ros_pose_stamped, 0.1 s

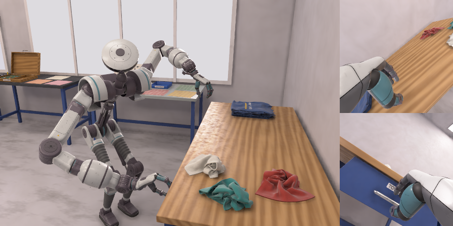R 789 -156 699, 74 46 -50, 43 26 87, 37, tips 21 29 153, 29 87 155, 6 87 155. L 461 523 1054, 9 3 -100, -94 -34 -9, 41, tips 21 -27 153, 30 -88 155, 6 -89 154. Base. Camera 1775 -1068 1587, -69 65 -31, 69 73 0
right_pose: {position: {x: 0.7895, y: -0.1561, z: 0.6990}, orientation: {x: 0.424, y: 0.756, z: 0.437, w: 0.242}}
right_gripper: {position: 0.0375}
right_thumb: {thumb_x: 0.0214, thumb_y: 0.0291, thumb_z: 0.1531}
right_index: {index_x: 0.0295, index_y: 0.0867, index_z: 0.1549}
right_middle: {middle_x: 0.0057, middle_y: 0.0873, middle_z: 0.1548}
left_pose: {position: {x: 0.4614, y: 0.5231, z: 1.0539}, orientation: {x: -0.817, y: 0.575, z: -0.025, w: 0.039}}
left_gripper: {position: 0.0410}
left_thumb: {thumb_x: 0.0215, thumb_y: -0.0273, thumb_z: 0.1529}
left_index: {index_x: 0.0300, index_y: -0.0884, index_z: 0.1547}
left_middle: {middle_x: 0.0059, middle_y: -0.0888, middle_z: 0.1542}
base: {forward: 0.0000, left: 0.0000, turn_left: 0.000}

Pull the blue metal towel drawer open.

right_pose: {position: {x: 0.7932, y: -0.1543, z: 0.6960}, orientation: {x: 0.424, y: 0.756, z: 0.437, w: 0.242}}
right_gripper: {position: 0.0372}
right_thumb: {thumb_x: 0.0216, thumb_y: 0.0289, thumb_z: 0.1531}
right_index: {index_x: 0.0295, index_y: 0.0874, index_z: 0.1550}
right_middle: {middle_x: 0.0057, middle_y: 0.0874, middle_z: 0.1547}
left_pose: {position: {x: 0.4616, y: 0.5229, z: 1.0540}, orientation: {x: -0.817, y: 0.575, z: -0.026, w: 0.039}}
left_gripper: {position: 0.0413}
left_thumb: {thumb_x: 0.0214, thumb_y: -0.0273, thumb_z: 0.1528}
left_index: {index_x: 0.0300, index_y: -0.0885, index_z: 0.1544}
base: {forward: 0.0001, left: 0.0003, turn_left: 0.000}
